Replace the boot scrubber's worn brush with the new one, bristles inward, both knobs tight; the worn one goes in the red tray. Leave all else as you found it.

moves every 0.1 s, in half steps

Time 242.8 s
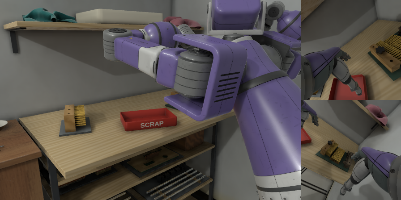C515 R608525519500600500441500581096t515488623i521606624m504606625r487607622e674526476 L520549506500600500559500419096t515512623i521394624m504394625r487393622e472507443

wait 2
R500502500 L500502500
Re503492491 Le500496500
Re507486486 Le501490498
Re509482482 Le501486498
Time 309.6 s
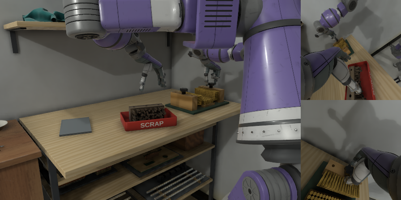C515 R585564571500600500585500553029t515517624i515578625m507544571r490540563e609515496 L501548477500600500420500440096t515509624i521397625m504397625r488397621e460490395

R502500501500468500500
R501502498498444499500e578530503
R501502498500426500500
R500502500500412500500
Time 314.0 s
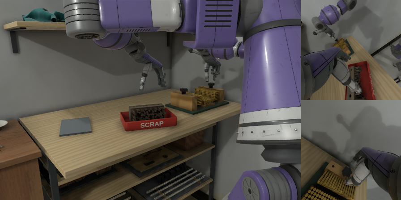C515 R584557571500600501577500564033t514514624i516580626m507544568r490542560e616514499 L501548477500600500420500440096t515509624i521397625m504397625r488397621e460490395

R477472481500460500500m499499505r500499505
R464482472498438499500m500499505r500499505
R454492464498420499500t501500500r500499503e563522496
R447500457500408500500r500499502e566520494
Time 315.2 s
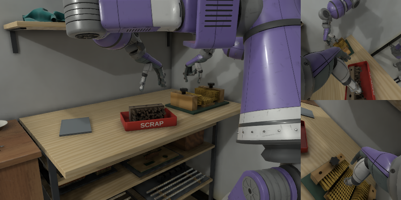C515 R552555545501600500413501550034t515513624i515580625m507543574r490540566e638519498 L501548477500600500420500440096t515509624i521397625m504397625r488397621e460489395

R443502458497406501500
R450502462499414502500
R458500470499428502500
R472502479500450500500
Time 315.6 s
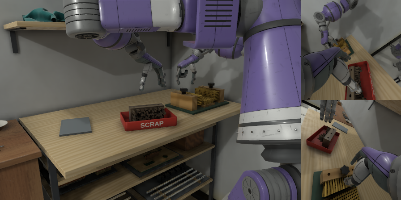C515 R543556538500600500400500500034t515513624i515580625m507543574r490540566e627517499 L501548477500600500420500440096t515509624i521397625m504397625r488397621e460489395

R483500487500470500500
R494500493500486500500
hold
hold
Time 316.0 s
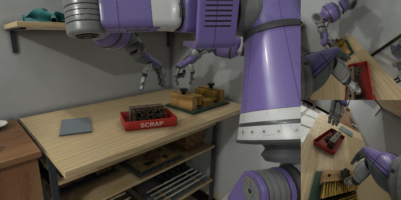C515 R541556536500600500401500486034t515513624i515580625m507543574r490540566e623515499 L501548477500600500420500440096t515509624i521397625m504397625r488397621e460489395

R499506502t500501500i500499500
R499510502
R500518500t500506500i500494500m500500499r500500499
R500524500t500502500i500498500m499500500r500501500
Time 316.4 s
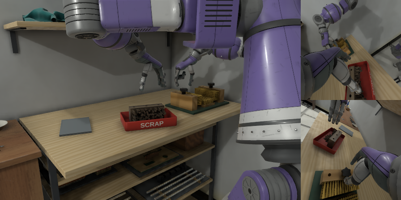C515 R541558536500600500401500486031t515515624i515579625m507543574r490540566e623516499 L501548477500600500420500440096t515509624i521397625m504397625r488397621e460489395

R500530500t500503500i500497500
R500530500t501510499i501491499m500500499r500500499
R500522500t500501500i500498500m500500501r500499500
R500512500t500508499i501491499m500500499r500500499
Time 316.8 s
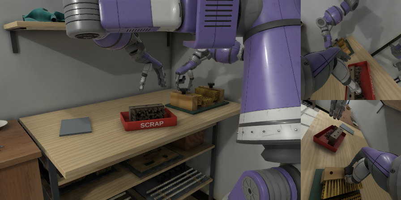C515 R541564536501600500401501486021t516522624i515571625m506543573r490540565e622519498 L501548477500600500420500440096t515509624i521397625m504397625r488397621e460489395

R500506500t499496501i499504501m500500501r500500501
hold
hold
Rt500498500i500502500
Rt500505500i500496500
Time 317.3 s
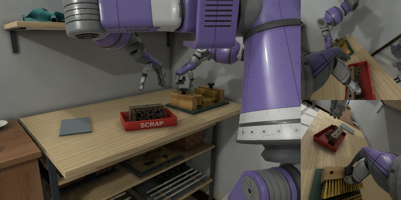C515 R541564536501600500401501486026t515518625i515575626m506543574r490540566e622519498 L501548477500600500420500440096t515509624i521397625m504397625r488397621e460489395

Rt500507500i500490500
Ri500489500
Rt500502500i500494500
Rt501506499i501495499
Rt501514496i502488496m500500497r500500497
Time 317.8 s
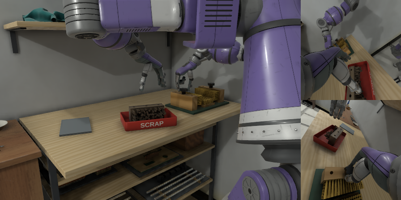C515 R541564536500600500401500486020t515522625i515570626m506543574r490540566e622519498 L501548477500600500420500440096t515509624i521397625m504397625r488397621e460489395

Rt502521494i503481494
Rt502521494i503480494m500500497r500500497
R500498500500502500500t502521494i503479494m500500497r500500497
R499498497500514500500m500500497r500500497
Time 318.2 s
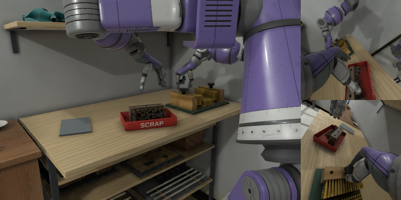C515 R541564536501600500401501486017t515524624i515569625m506543571r490540563e622519497 L501548477500600500420500440096t515509624i521397625m504397625r488397621e460489395

R499498497500532500500m500500497
R500498500500554500500m500500497r500500497
R500498500500574500500
R500498500502584501500t505521495i502480494m500500497r500501497
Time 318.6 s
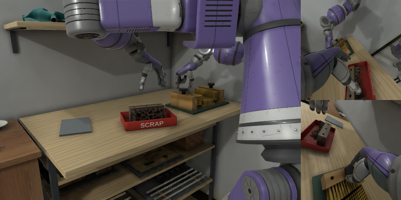C515 R541564536501600500401501515017t512524624i516569626m506543567r490540560e629522496 L501548477500600500420500440096t515509624i521397625m504397625r488397621e460489395

R500498500502588501500e515514493
R500498500500594500500t507521495m500500497r500501498
R500500500500594500500
R500498500500594500500
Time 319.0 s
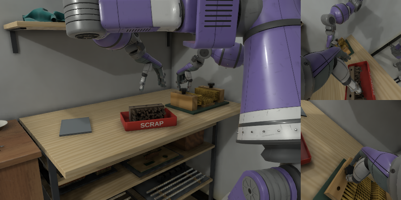C515 R541564536500600500435500576017t512524624i516569626m506544564r490542557e628526494 L501548477500600500420500440096t515509624i521397625m504397625r488397621e460489395

R500498500500596500500t507521494m500501499r500501499
R500498500500594500500e430506487
R503498499501590498500t511521495r500502499e430484498
R503498499501570498500t514521495m500501500e445472505
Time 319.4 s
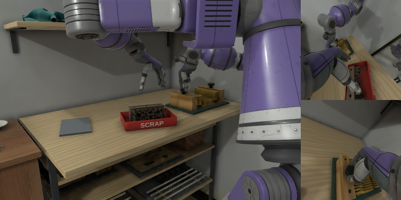C515 R541564536499600500487500599017t507525624i517569626m506544563r490542556e615528492 L501548477500600500420500440096t515509624i521397625m504397625r488397621e460490395

R500500500500486500500t517521495e511506500
hold
Rt518522494
R498500499
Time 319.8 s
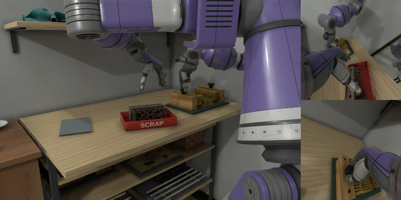C515 R541564536499600500487500599018t511524624i516569626m506545563r490544555e617528492 L502548477500600500420500440096t515509624i521397625m504397625r488397621e460490395

hold
Rt511517496i501485496
Rt504505499i500495499
R498498499t500499500i500501500
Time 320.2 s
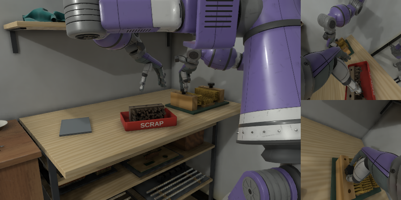C515 R541564536499600500487500599019t511524624i517569626m506545563r490544555e617528492 L501548477500600500420500440096t515509624i521397625m504397625r488397621e460490395

R498496499t500498500i500501500
R500494500t501498500i500501500
R500490500t501498500i500502500
R500484500t501494500i500505500m500499502r500499502
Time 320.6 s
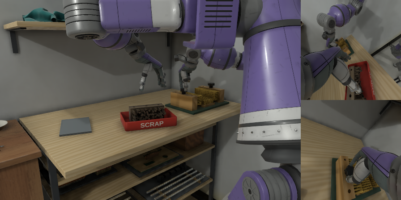C515 R541564536499600500488500599022t511521624i517571626m506545563r490544555e617528492 L501548477500600500420500440096t515509624i521397625m504397625r488397621e460490395

R501474498t502490500i499511500m500499505r500498506
R501462496500498500500t503487500i499514500m500498507r500497506
R502450490500486500500t503487500i499513499m500499507r500498507
R502446484500472500500m500500506r500499505
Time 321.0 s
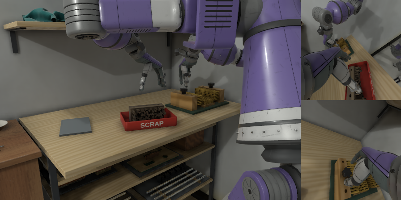C515 R541556535499600500484500599041t514509624i516586626m506543570r490541562e617526494 L501548477500600500420500440096t515509624i521397625m504397625r488397621e460490395

R503448475500458500500
R504460472500452500500m500500503r500500502e538482514
R503472474500458500500
R502482482500470500500m500500501
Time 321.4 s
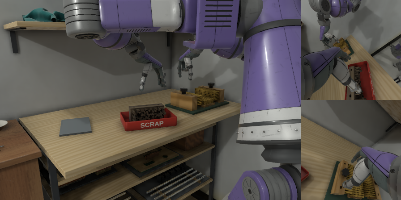C515 R541547530499600500455499590048t515504624i515589625m506543574r490540565e624522496 L501548477500600500420500440096t515509624i521397625m504397625r488397621e460490395

R502492490498484499500
Rt500501500
hold
hold
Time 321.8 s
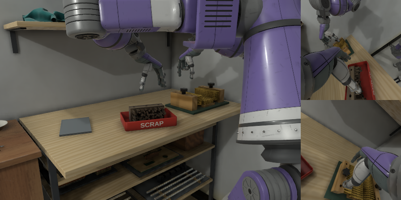C515 R542546528499600500449500586047t515504624i515589625m506543574r490540566e625522497 L501548477500600500420500440096t515509624i521397625m504397625r488397621e460490395

R506494489
R512486473
R525472449
R536462432e530488507
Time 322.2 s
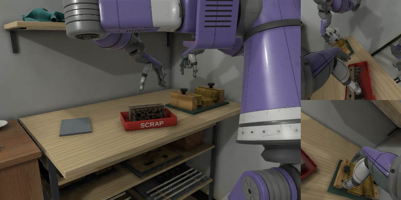C515 R545542521499600500449500586047t515504624i515589625m506543574r490540566e627522497 L501548477500600500420500440096t515509624i521397625m504397625r488397621e460490395

R542456422e540460519
R539458423e535450521
R531466439e521466512
R520478463e507486505
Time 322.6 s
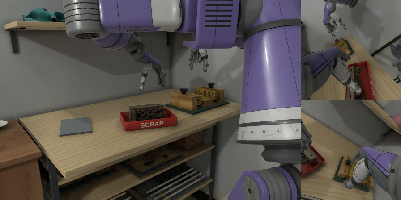C515 R553534507499600500449499586047t515504624i515589625m506543574r490540566e634515500 L501548477500600500420500440096t515509624i521397625m504397625r488397621e460490395

R509490482
hold
hold
R500500500
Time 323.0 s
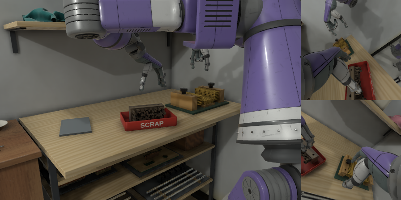C515 R553533506499600500449500586047t515504624i515589625m506543574r490540566e634515500 L501548477500600500420500440096t515509624i521397625m504397625r488397621e460490395

hold
hold
hold
hold
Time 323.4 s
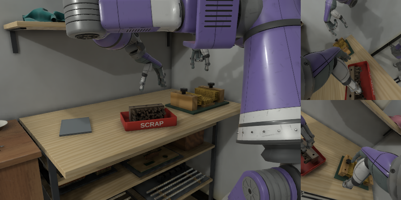C515 R553533506499600500449500586047t515504624i515589625m506543574r490540566e634515500 L501548477500600500420500440096t515509624i521397625m504397625r488397621e460490395

hold
hold
hold
hold
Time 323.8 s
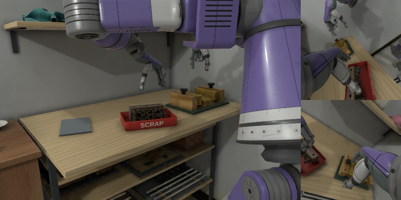C515 R553533506499600500449500586047t515504624i515589625m506543574r490540566e634515500 L501548477500600500420500440096t515509624i521397625m504397625r488397621e460490395

done
